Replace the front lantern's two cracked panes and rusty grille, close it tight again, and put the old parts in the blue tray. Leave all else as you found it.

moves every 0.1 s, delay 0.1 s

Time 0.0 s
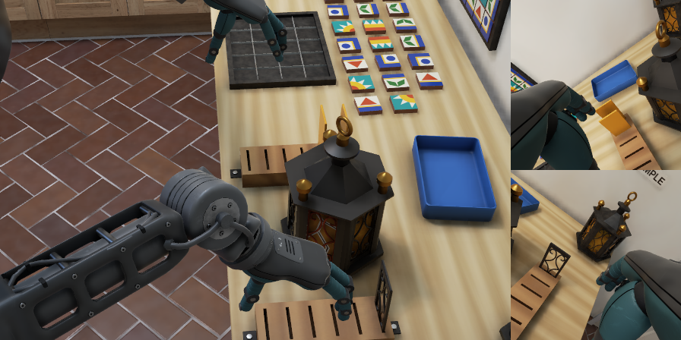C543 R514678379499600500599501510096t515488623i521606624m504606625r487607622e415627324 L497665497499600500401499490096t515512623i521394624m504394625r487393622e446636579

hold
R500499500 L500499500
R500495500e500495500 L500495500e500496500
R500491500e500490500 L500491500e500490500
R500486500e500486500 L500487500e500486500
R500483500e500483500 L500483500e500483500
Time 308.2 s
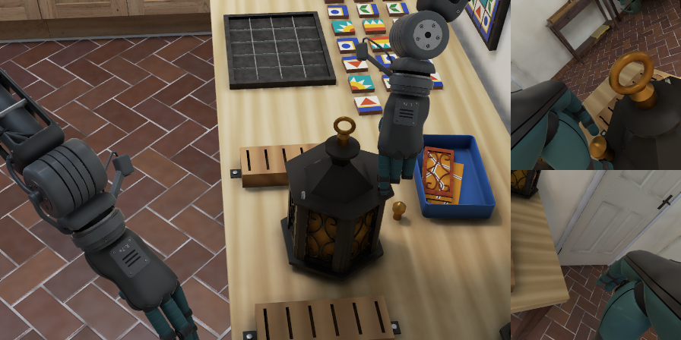C543 R470685379500600500578500437096t515488623i521606624m504606625r487607622e387603447 L555686447500600500521500598022t515479624i515428625m506456574r490460566e603574520

L507500518
L495500513
L485500504
L477501505
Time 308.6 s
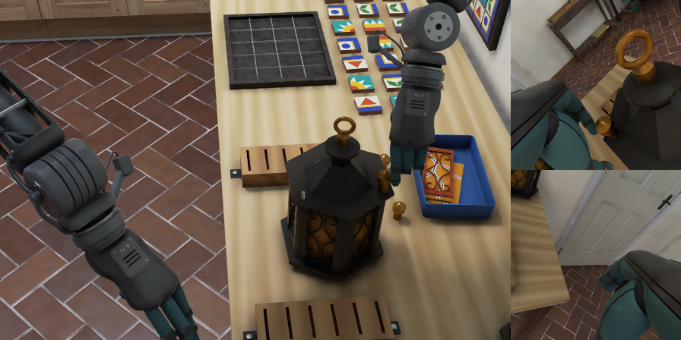C543 R470685379500600500578500437096t515488623i521606624m504606625r487607622e387603447 L557686452500600500520500598023t515479624i514425625m506456574r490460566e602573524

L472501508i502504500
L479501499i503511500
L495501486i502512499
L514499481i500503500
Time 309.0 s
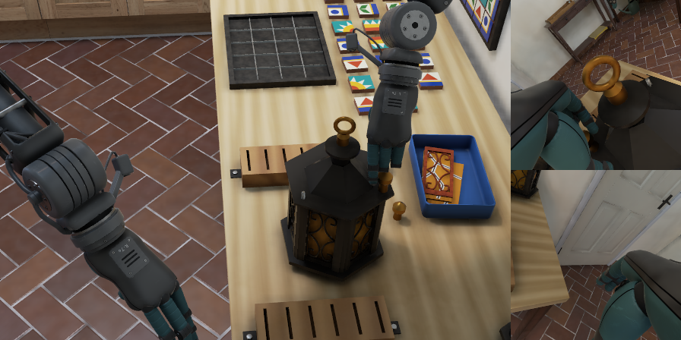C543 R469685380500600500578500437096t515488623i521606624m504606625r487607622e387603447 L549687452499600500520500598022t515479624i515427626m506456574r490460566e601576523

L526500492i499499500
L524500507i499497500
L512500516
L495501513
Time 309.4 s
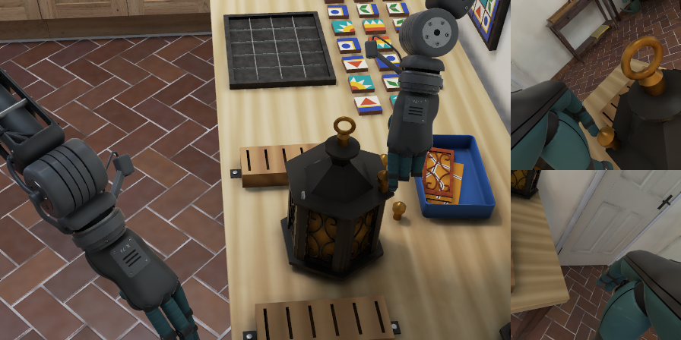C543 R470685379500600500578500437096t515488623i521606624m504606625r487607622e387603447 L557686449500600500520500598021t515479625i515429625m506456574r490460566e603573521

L484500504
L476500504i501502500
L473501508i502504500
L480501500i503511500
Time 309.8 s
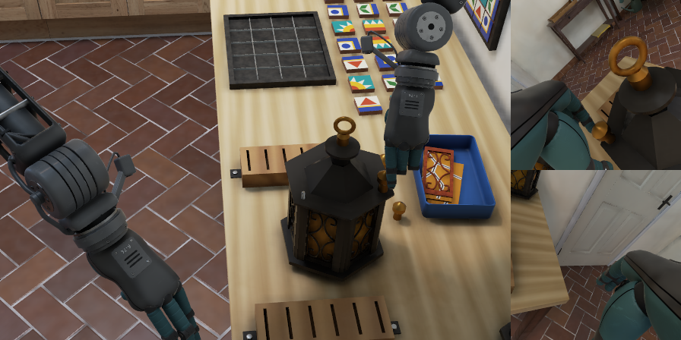C543 R470685379500600500578500437096t515488623i521606624m504606625r487607622e387603447 L554686451500600500520500598026t515479625i513419626m506456574r490460566e602574523

L496501485i502511499
L514499480i500503500
L526500492i499499500
L524500508i499498500
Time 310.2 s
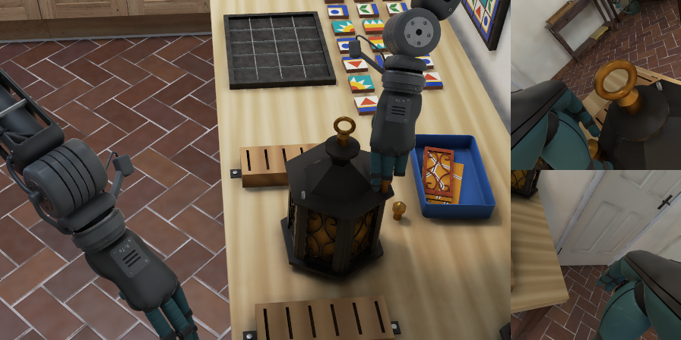C543 R470685379500600500578500437096t515488623i521606624m504606625r487607622e387603447 L552686447500600500520500598021t515479624i516430625m506456574r490460566e602575519

L512500517
L495500513
L484500504
L476500503500500500500
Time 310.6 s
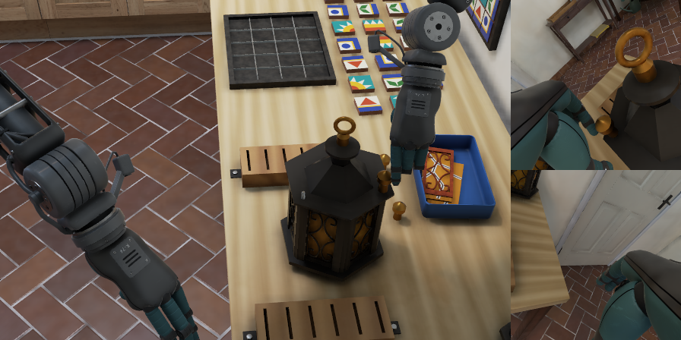C543 R470685379500600500578500437096t515488623i521606624m504606625r487607622e387603447 L558686452500600500520500598022t515479625i514426625m506456574r490460566e602573524

L472501507
L478501500i503509500
L495501486i502512499
L514499481i500504500
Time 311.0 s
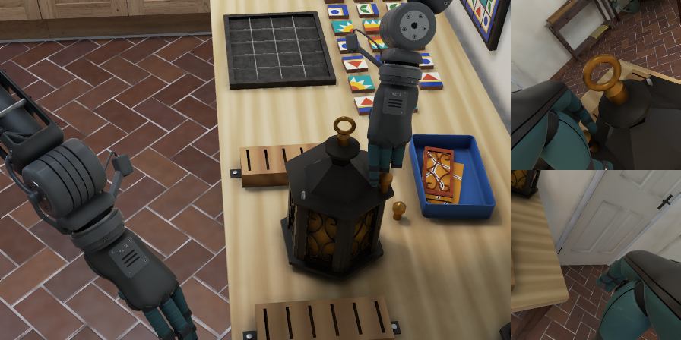C543 R469685380500600500578500437096t515488623i521606624m504606625r487607622e387603447 L549686451500600500520500598022t515479624i515427626m506456574r490460566e602576520

L526500491i499500500
L524500508
L512500517i500499500
L495500513i500499500
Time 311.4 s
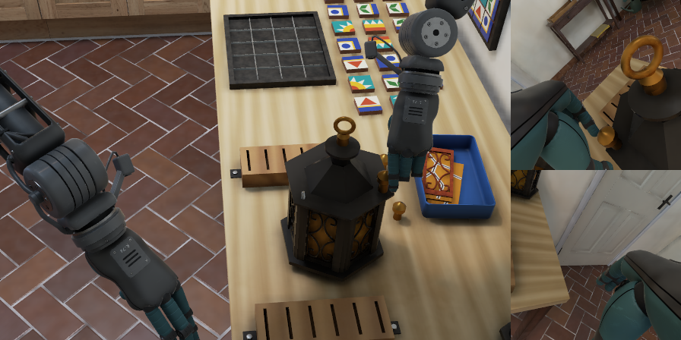C543 R470685379500600500578500437096t515488623i521606624m504606625r487607622e387603447 L558686449500600500520500598021t515479625i515429626m506456574r490460566e603573521

L484500504
L476501503e496509501
L472501507
L478501500i503509499
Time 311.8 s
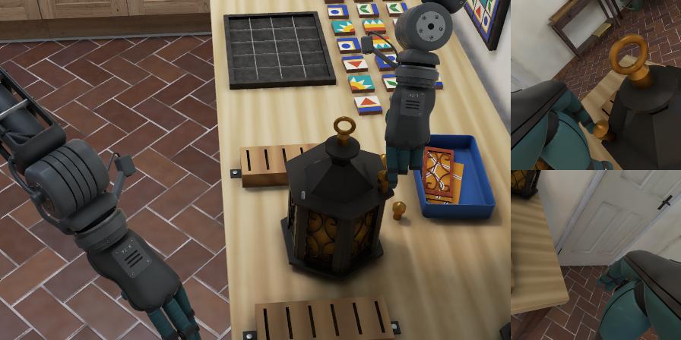C543 R470685379500600500578500437096t515488623i521606624m504606625r487607622e387603447 L553686451500600500520500598026t515479625i513418626m506456574r490460566e601575524

L495501486i502511499
L514499481i500504500
L526500491i499500500
L524500508
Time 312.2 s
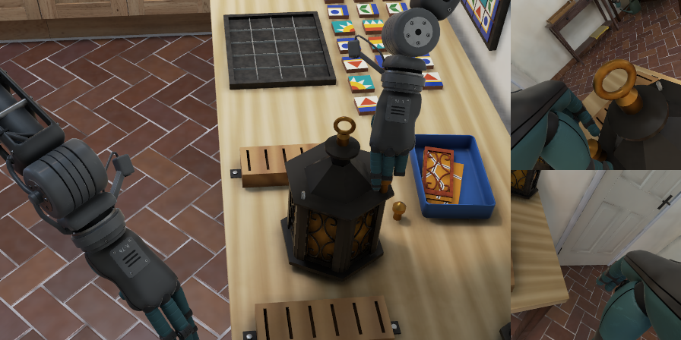C543 R469685379500600500578500437096t515488623i521606624m504606625r487607622e387603447 L553687447500600500520500598021t515479624i515429625m506456574r490460566e602574520

L512500516i500499500
L495500513
L484500503
L476500504
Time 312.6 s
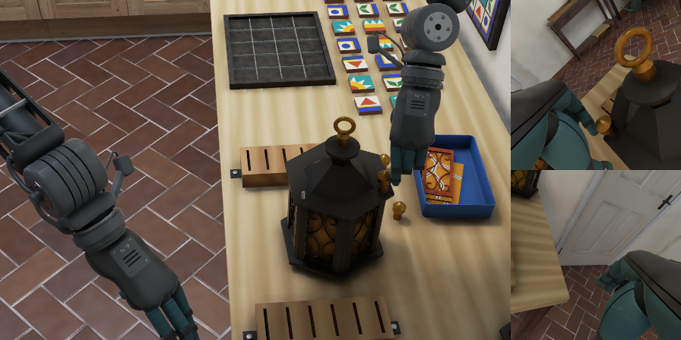C543 R470685379500600500578500437096t515488623i521606624m504606625r487607622e387603447 L558686452500600500520500598022t515479625i514427625m506456574r490460566e602573524

L472500508
L479501500i502509499
L495501486i502511499
L514500480i500504500
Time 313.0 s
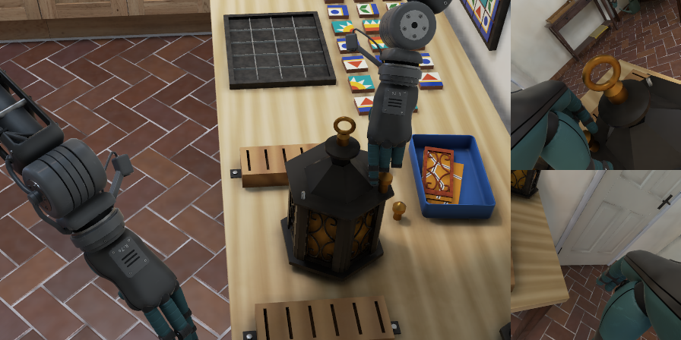C543 R469685379500600500578500437096t515488623i521606624m504606625r487607622e387603447 L549687452500600500520500598023t515479624i515426625m506456574r490460566e601576522

L526501492i500500501
L524500508i499498500
L512500517
L495500513
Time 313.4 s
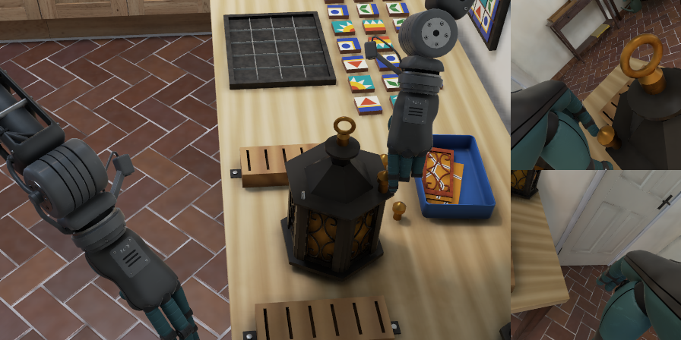C543 R470685379500600500578500437096t515488623i521606624m504606625r487607622e387603447 L558687449500600500520500598021t515479625i515428626m506456574r490460566e603573521

L484500503
L477500503i501502500
L472500508
L478501500i503509500
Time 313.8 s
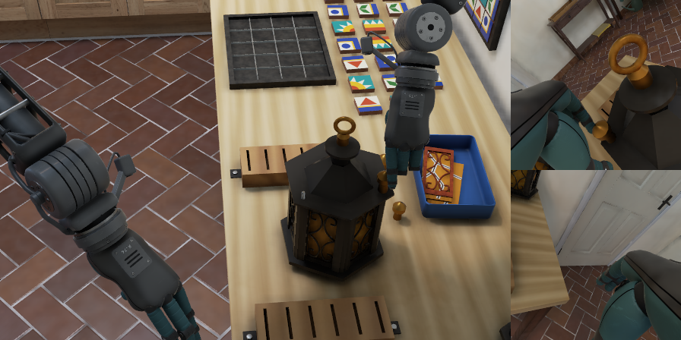C543 R470685379500600500578500437096t515488623i521606624m504606625r487607622e387603447 L555686451501600500519500598026t515479625i513420626m506456574r490460566e602574523

L495501486i502512499
L515499480i500504500
L526500492i499500500
L523500508
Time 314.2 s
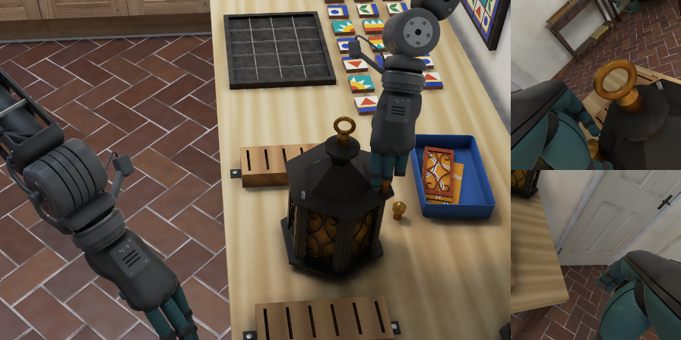C543 R470685379500600500578500437096t515488623i521606624m504606625r487607622e387603447 L552687447500600500520500598021t515479624i516430625m506456574r490460566e602576519

L511500517i500499500
L495501513
L484501504
L477500504e496508501
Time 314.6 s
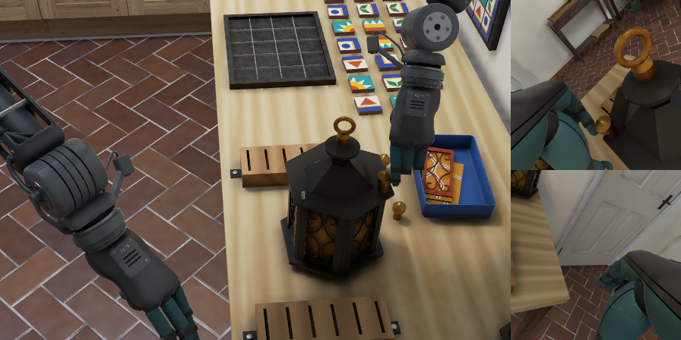C543 R470685379500600500578500437096t515488623i521606624m504606625r487607622e387603447 L558687452500600500520500598022t515479625i514426626m506456574r490460566e602573524

L472500508e495509503
L479501500i503509499
L494501486i502512499
L507500481i500504500
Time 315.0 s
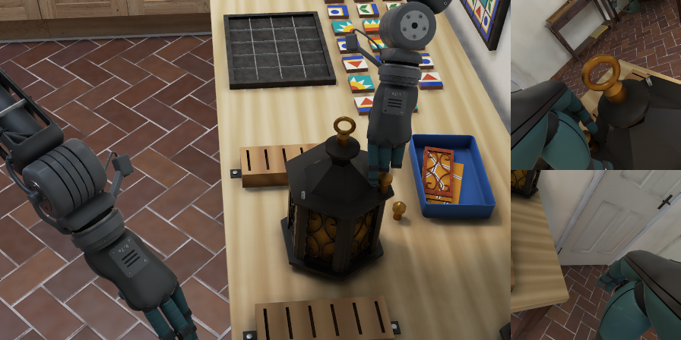C543 R469685379500600500578500437096t515488623i521606624m504606625r487607622e387603447 L549687452500600500520500598023t515479624i515426626m506456574r490460566e601576523

L512501490i499500500
L509500498i499498500
hold
L500500500i500499500
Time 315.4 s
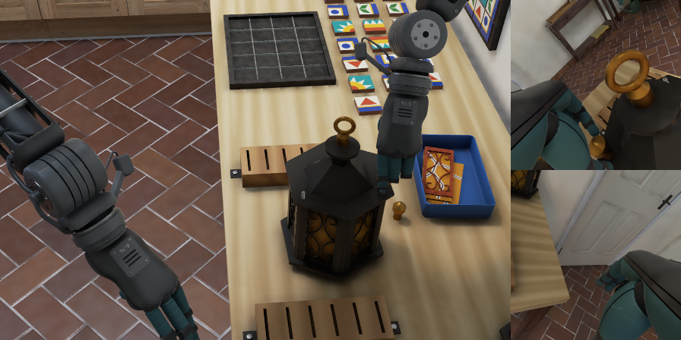C543 R470685379500600500578500437096t515488623i521606624m504606625r487607622e387603447 L553687447500600500520500598021t515479625i515429625m506456574r490460566e602576519

L500500500
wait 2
L507500500
L514500501
L514500509
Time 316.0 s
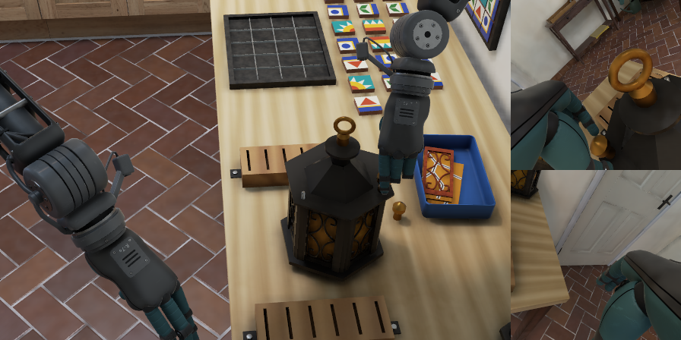C543 R470685379500600500578500437096t515488623i521606624m504606625r487607622e387603447 L555687447500600500520500598022t515479625i515428625m506456574r490460566e602574520

L508500517
L495500513
L484500504
L477501504
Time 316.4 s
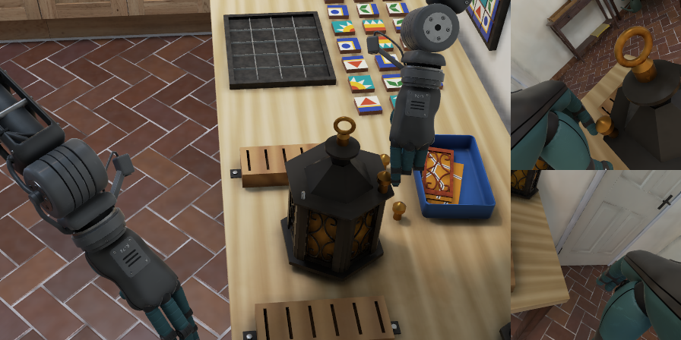C543 R470685379500600500578500437096t515488623i521606624m504606625r487607622e387603447 L557687452501600500520500598022t515479625i514426625m506456574r490460566e602574524

L473501508i502504500
L479501500
L495501485i502512499
L514499481i500503500
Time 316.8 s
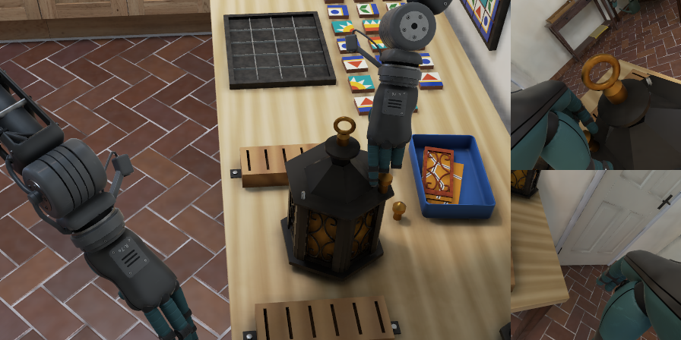C543 R470685380500600500578500437096t515488623i521606624m504606625r487607622e387603447 L549687451500600500520500598022t515479624i516428626m506456574r490460566e601577520

L526500492i499500500
L524500508i499498500
L512500516
L495500512
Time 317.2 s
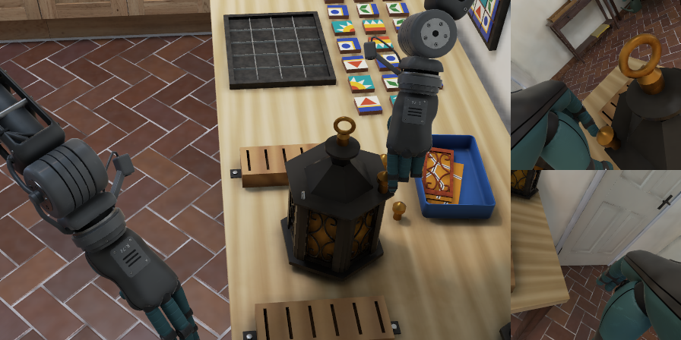C543 R470685379500600500578500437096t515488623i521606624m504606625r487607622e387603447 L557687449500600500520500598021t515479625i515429625m506456574r490460566e602574521

L484500504
L477500504
L473501508
L479501500i503509500
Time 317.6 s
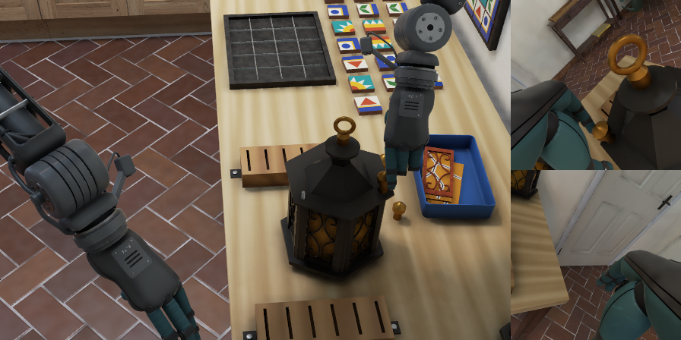C543 R470685379500600500578500437096t515488623i521606624m504606625r487607622e387603447 L555686451501600499519500598026t515479625i513420626m506456574r490460566e602574523

L494501486i502512499
L514500481i501504500
L526500492i499500500
L524500508
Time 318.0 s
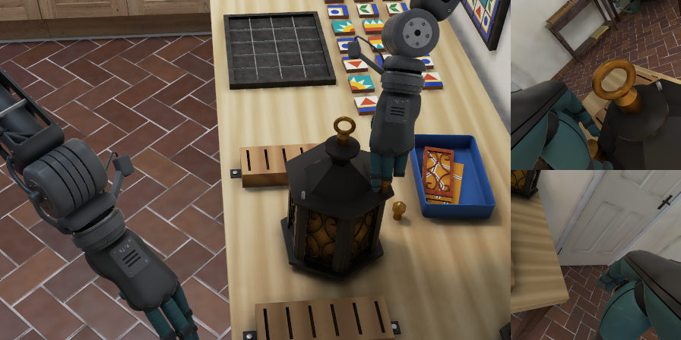C543 R470685379500600500578500437096t515488623i521606624m504606625r487607622e387603447 L552687447500600500520500598021t515479624i516430625m506456574r490460566e602576519

L512500516
L495500513i500499500
L484500504
L476500504
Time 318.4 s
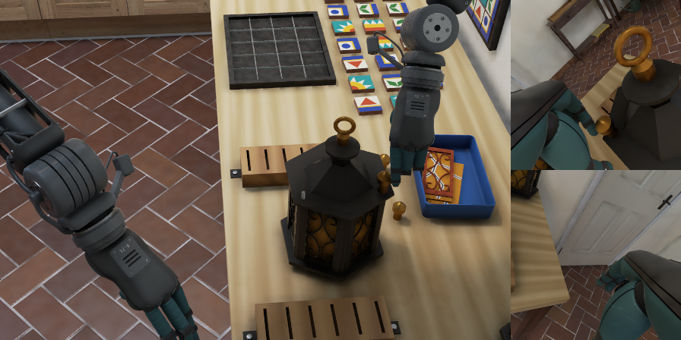C543 R470685379500600500578500437096t515488623i521606624m504606625r487607622e387603447 L558687452501600500520500598022t515479625i514426626m506456574r490460566e602574523

L472500507e495509503
L479501499i503510499
L495501486i502511499
L514499481i500503500
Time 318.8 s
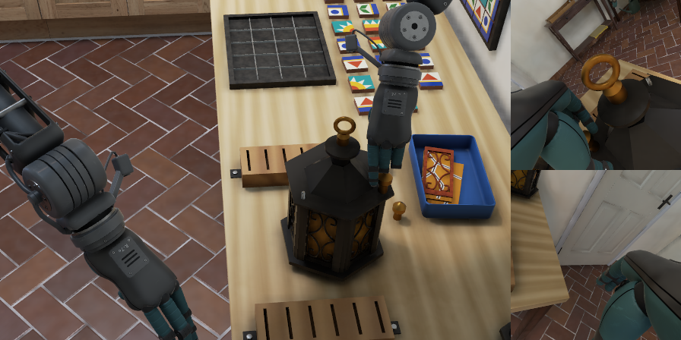C543 R469685380500600500578500437096t515488623i521606624m504606625r487607622e387603447 L549687452500600500520500598023t515479624i515426626m506456574r490460566e601576523

L526500492i499500500
L524500508i499498500
L512500516
L495501513
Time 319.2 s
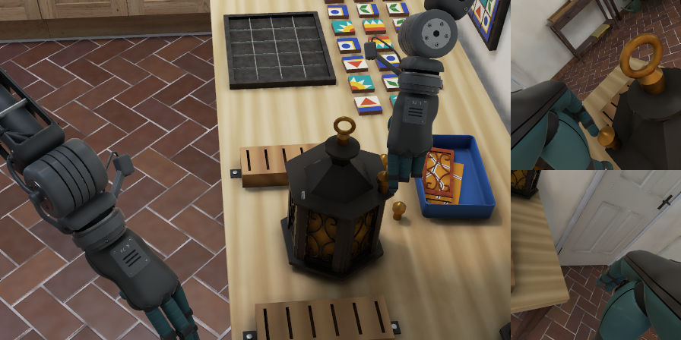C543 R470685379500600500578500437096t515488623i521606624m504606625r487607622e387603447 L558687449500600500520500598021t515479625i515428625m506456574r490460566e602574521

L484501504
L476500504
L472500508i502503500
L479501499i503510500
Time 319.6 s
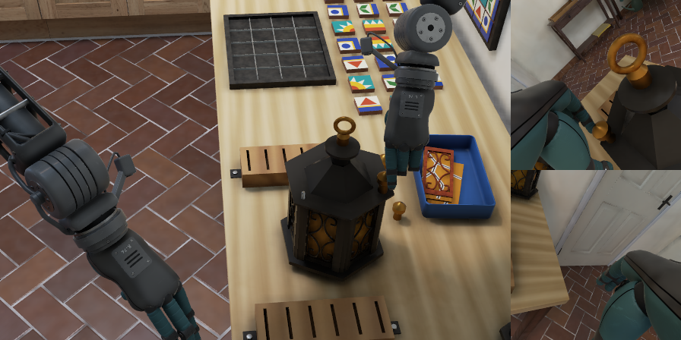C543 R470685379500600500578500437096t515488623i521606624m504606625r487607622e387603447 L553687452500600500520500598027t515479625i513418626m506456574r490460566e601576524

L496501485i502511500
L514500481i500503500
L526500492i499500500
L524500508i499498500
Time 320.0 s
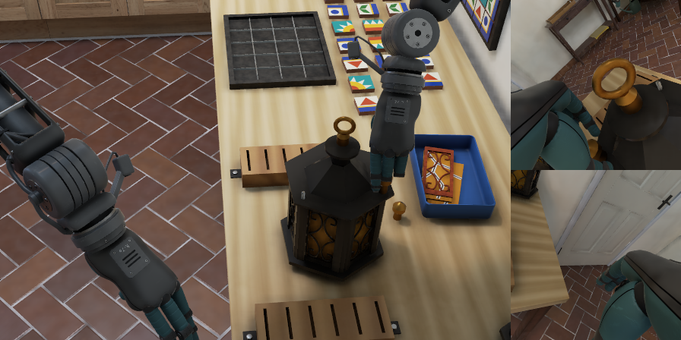C543 R470685379500600500578500437096t515488623i521606624m504606625r487607622e387603447 L552687448500600500520500598021t515479624i516430626m506456574r490460566e602576519

L512500516
L495500513
L484500504
L477500504
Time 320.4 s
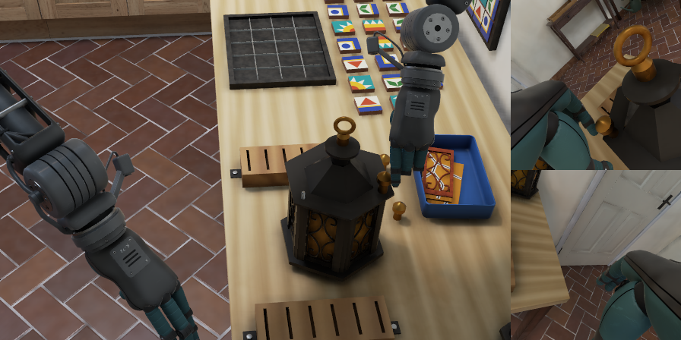C543 R470685379500600500578500437096t515488623i521606624m504606625r487607622e387603447 L557687452501600500520500598023t515479625i514426626m506456574r490460566e602574524

L472500508i502503499
L479501500i503510499
L495501485i502512499
L514500480i500503500
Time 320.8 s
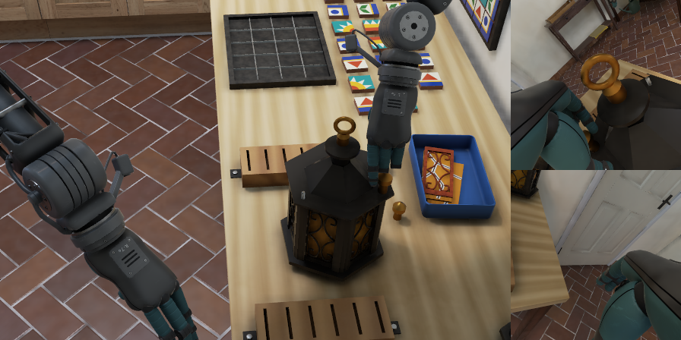C543 R469685380500600500578500437096t515488623i521606624m504606625r487607622e387603447 L549687452500600500520500598022t515479624i515426625m506456574r490460566e601576523

L526500492i499499500
L524500509
L512500517
L495500512
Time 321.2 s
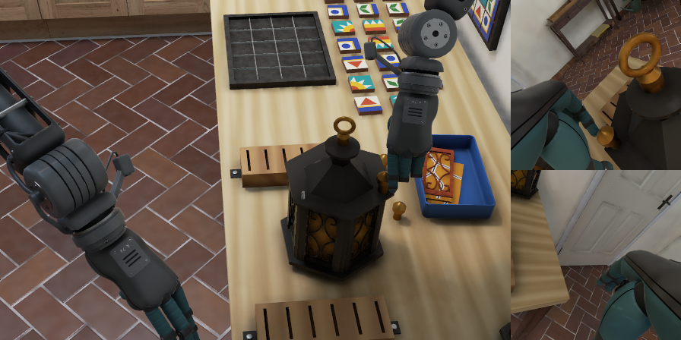C543 R470685379500600500578500437096t515488623i521606624m504606625r487607622e387603447 L557687449500600500520500598021t515479625i515428625m506456574r490460566e602574521

L484500503
L476500504
L472500508i502503500
L479501500i503510500e497509494
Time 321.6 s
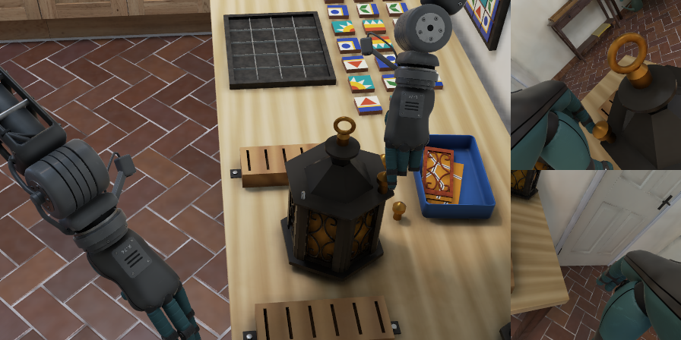C543 R470685379500600500578500437096t515488623i521606624m504606625r487607622e387603447 L553687452500600499520500598027t515479625i513418626m506456574r490460566e601575523

L495501486i502512500e500506487
L513500481i500503500e503499488
L526500491i499499500
L524500507
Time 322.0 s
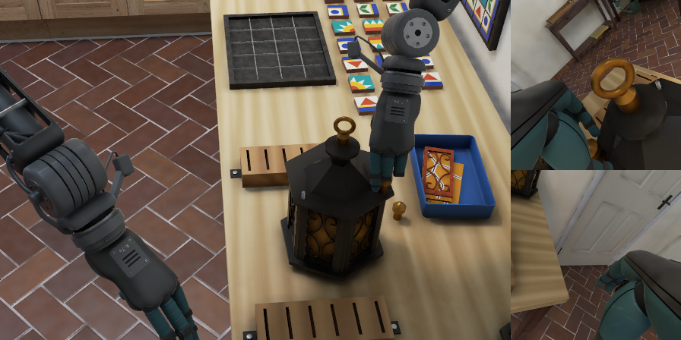C543 R470685379500600500578500437096t515488623i521606624m504606625r487607622e387603447 L551687448500600500520500598021t515479624i516430626m506456574r490460566e601576520

L512500516
L495501512
L484500503
L476500503
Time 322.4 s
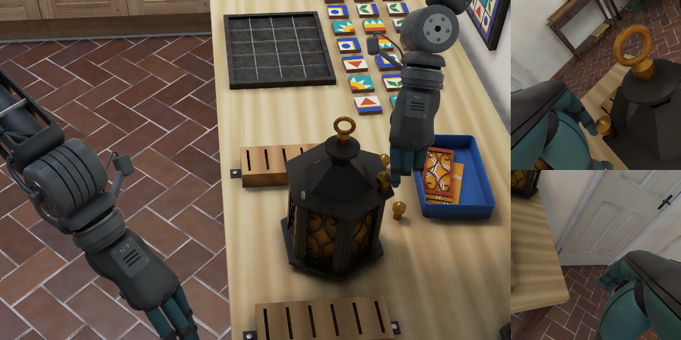C543 R470685379500600500578500437096t515488623i521606624m504606625r487607622e387603447 L558687452500600500520500598022t515479625i514427626m506456574r490460566e602574524

L473500508
L480501500i503509499
L495501486i502510499
L507500482i500503499
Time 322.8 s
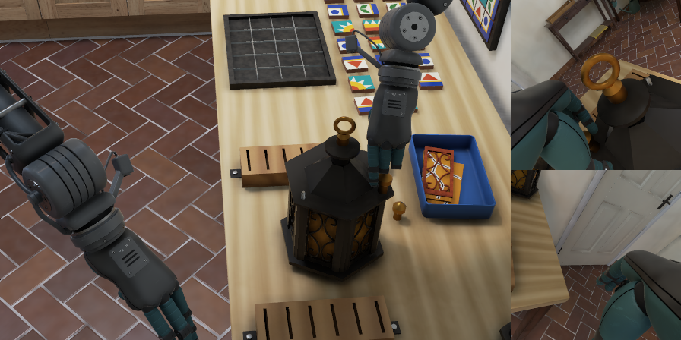C543 R469685380500600500578500437096t515488623i521606624m504606625r487607622e387603447 L549687452500600500520500598022t515479624i515426626m506456574r490460566e601576522

L512500491i499500500
L510500498
Li500499500
hold
